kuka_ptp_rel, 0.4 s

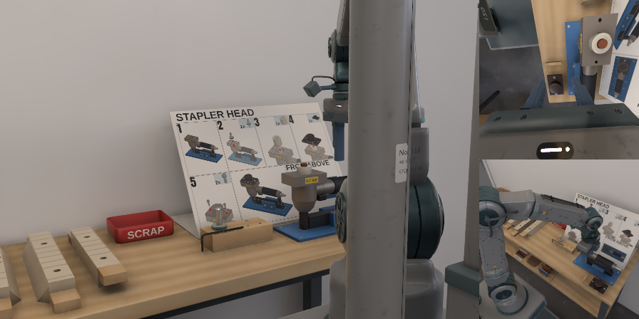R joints 29 7 -5 113 0 60 56, 394 -225 173, -1 0 -100, 100 0 -1, 47. Torso joints 417. Camera -392 457 355, 87 -47 -18, -48 -88 -3

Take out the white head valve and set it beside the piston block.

PTP_REL {A1 -6.22, A2 3.97, A3 3.61, A4 -5.56, A5 -0.24, A6 1.56, A7 9.94}
GRIP(44.4)
